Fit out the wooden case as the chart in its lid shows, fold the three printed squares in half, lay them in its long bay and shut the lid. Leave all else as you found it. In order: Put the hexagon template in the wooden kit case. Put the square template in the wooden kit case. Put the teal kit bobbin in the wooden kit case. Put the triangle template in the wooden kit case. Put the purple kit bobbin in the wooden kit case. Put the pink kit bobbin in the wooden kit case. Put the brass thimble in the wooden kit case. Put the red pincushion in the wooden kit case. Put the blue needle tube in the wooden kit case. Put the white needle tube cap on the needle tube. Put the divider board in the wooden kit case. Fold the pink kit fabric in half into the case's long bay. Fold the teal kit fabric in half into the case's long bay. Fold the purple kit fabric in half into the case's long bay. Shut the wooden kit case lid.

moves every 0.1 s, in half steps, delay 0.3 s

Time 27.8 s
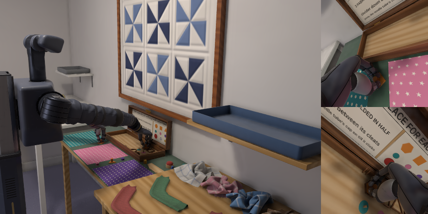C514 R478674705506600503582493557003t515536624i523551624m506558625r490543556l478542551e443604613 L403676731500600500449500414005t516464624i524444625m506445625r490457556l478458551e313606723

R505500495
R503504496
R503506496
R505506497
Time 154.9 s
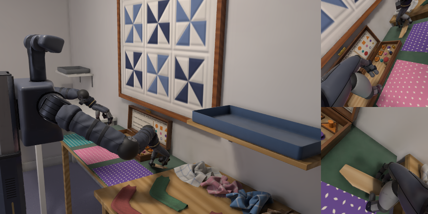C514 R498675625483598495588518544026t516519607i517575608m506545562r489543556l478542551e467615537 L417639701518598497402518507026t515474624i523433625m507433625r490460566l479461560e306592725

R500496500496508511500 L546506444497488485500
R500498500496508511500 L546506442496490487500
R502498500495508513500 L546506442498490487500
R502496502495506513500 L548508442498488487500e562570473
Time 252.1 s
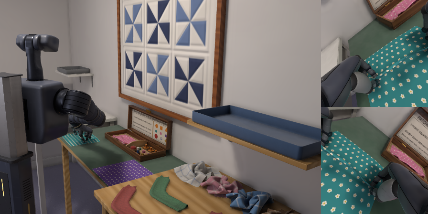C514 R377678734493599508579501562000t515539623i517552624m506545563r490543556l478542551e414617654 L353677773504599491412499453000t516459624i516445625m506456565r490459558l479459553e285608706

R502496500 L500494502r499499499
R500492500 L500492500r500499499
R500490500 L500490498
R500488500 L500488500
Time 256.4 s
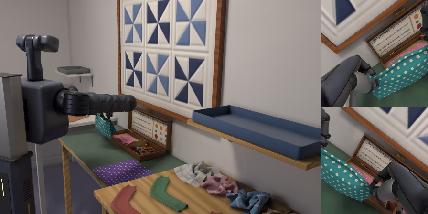C514 R419637719514596524576475559000t515539623i517552624m506545563r490543556l478542551e458593645 L394637758527596502415525455000t515459624i516445625m506455563r490457556l478458551e289597711

R550498485505500497500e535492466 L548498485503500494500
R549500487503500496500e530490469 L549498489503500493500
R550500493503500494500e528494469 L550500493503500493500
R551502500505500493500e522506472 L551504502505500493500
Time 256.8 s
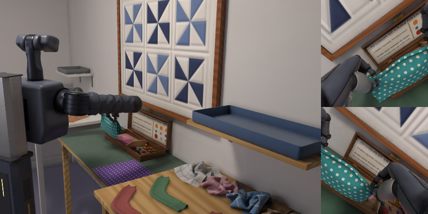C514 R430637716518595526575470559000t515539623i517552624m506545563r490543556l478542551e466593638 L405637754531595504416530455000t515459624i516445625m506455563r490457556l478458551e296598712

R549504508505500493500e517514475 L549506508505500493500
R548508513505500493500e514508480 L546506513505500493500
R547508519507500493500e511504484 L545506519506500491500
R547506521508500491500e509502487 L544508523504500491500
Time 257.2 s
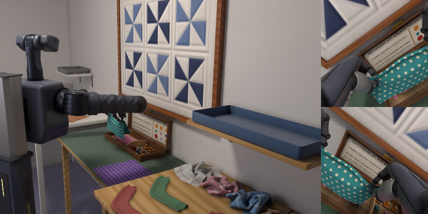C514 R440637714521594529574466558000t515539623i517552624m506545563r490543556l478542551e472592631 L415637753535593506417535456000t515459624i516445625m506455563r490457556l478458551e304600712

R545508521506500491500e506502491 L544508523504500491500
R544510523505500493500e503502494 L544510523506498491500
R544514523505500493500e503504494 L543514522506498491500
R543518522505500493500e501508496 L543518522503500493500
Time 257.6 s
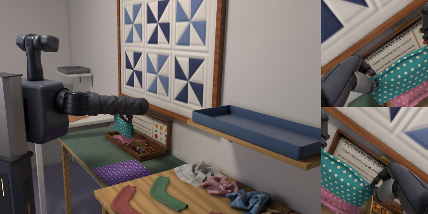C514 R452638718526590534572458556000t515539623i517552624m506545563r490543556l478542551e474593627 L427638757541590510419541458000t515459623i516445625m506455563r490457556l478458551e314602711

R539524522505500495500e498514498 L540522524503500494500
R535528521505500497500e495512503 L536526523
R531528520 L531528520503500496500
R524522515 L524524515
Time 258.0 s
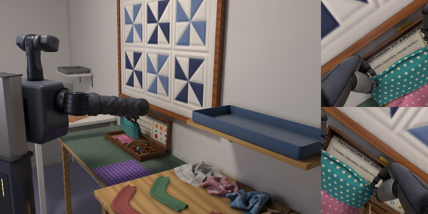C514 R462641723531587537569452554000t515539623i517552624m506545563r490543556l478542551e475594626 L437641762547587512422548459000t515459623i516445625m506455563r490457556l478458551e326605708

R515518509 L515520509
R507510503 L507510505
hold
R500498500
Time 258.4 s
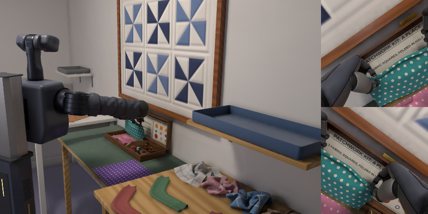C514 R469647727533586538568450553000t515539623i517552624m506545563r490543556l478542551e474597627 L443646766549586513423550460000t515459623i516445625m506455563r490457556l478458551e340608702

hold
hold
hold
hold
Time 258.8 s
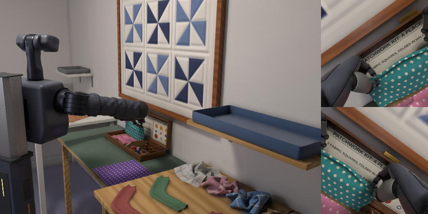C514 R470649728533586539568450553000t515539623i517552624m506545563r490543556l478542551e474598627 L445649767549586514423550460000t515459623i516445625m506455563r490457556l478458551e343608701

L500500500
hold
R501502496 L501502496
R500504490 L502504490
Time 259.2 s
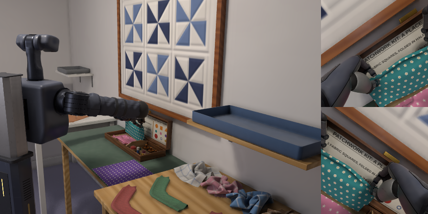C514 R470648728533586539568450553000t515539623i517552624m506545563r490543556l478542551e474598627 L445648767549586514423550460000t515459623i516445625m506455563r490457556l478458551e343608701

R495506485 L496506487
R487506481502500498500 L487510483
R479508482 L481512482
R477510483500500498500 L477510483500500498500
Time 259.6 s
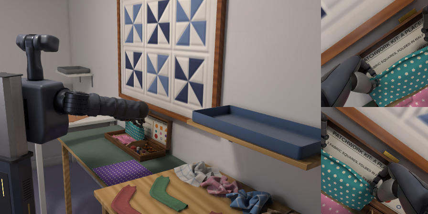C514 R470649727533586539568450553000t515539623i517552624m506545563r490543556l478542551e474598626 L445649766549586514423550460000t515459623i516445625m506455563r490457556l478458551e343609701

R476510485 L476508485
R476510485500500498500 L476510485500500498500
R476512485e495506503 L478512486500500498500e461502511
R476514485502500498500e495506505 L478514486503500496500
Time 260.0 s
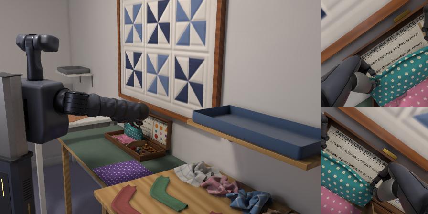C514 R467650724533586540568449553000t515539623i517552624m506545563r490543556l478542551e474600625 L442651763549586514424550460000t515459623i516445625m506455563r490457556l478458551e334612703

R478514486503500496500 L478512486
R480514486503500496500 L479514484501502496500
R480516486503500496500 L480514486501502496500
R480516486503500496500 L478516486501500496500
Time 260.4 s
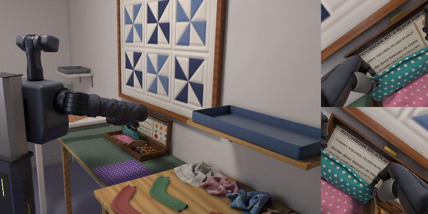C514 R461653720535585540567448552000t515539623i517552624m506545563r490543556l478542551e474601625 L437654760551584516425553460000t515459623i516445625m506455563r490457556l478458551e325613706

R480518488503500496500 L480518486503500496500
R480518490503500496500 L482518488503500496500
R482522488503500496500 L484518487501500494500
R484522489503500496500 L484520489503500494500
